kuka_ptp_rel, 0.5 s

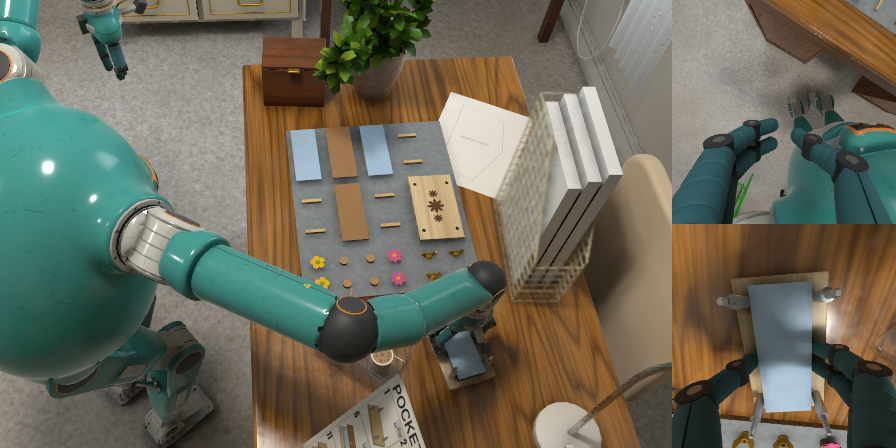R joints 59 102 -60 77 -72 67 20, 427 -625 31, 0 -1 -100, -88 48 -1, 57, tips 0 -37 145, 12 38 147, -12 38 147. L joints 132 74 -52 137 -43 100 -3, 253 149 321, 0 1 -100, -26 -97 0, 14, tips 0 16 146, 12 -14 147, -12 -14 147. Torso joints 396. Base. Camera -173 -789 1271, 42 35 -84, 70 -71 5

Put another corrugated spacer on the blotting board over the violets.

R: GRIP(67.5)
R: SET_thumb({thumb_x 0.0, thumb_y -6.5, thumb_z 0.1})
R: SET_index({index_x 0.0, index_y 3.0, index_z -0.1})
R: SET_middle({middle_x 0.0, middle_y 1.7, middle_z 0.0})
L: GRIP(14.2)
